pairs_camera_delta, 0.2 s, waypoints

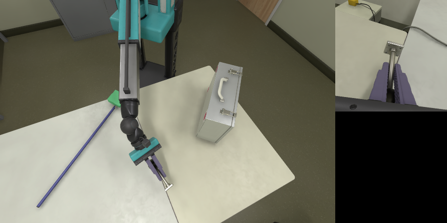R -28 287 681, 47 85 22, -79 52 -31, 12. Camera 825, 2 -47 -88

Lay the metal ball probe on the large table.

position x=-99 y=-20 z=+20 rotation rx=-0.4 ry=-1.1 rz=+6.5 grip=-12
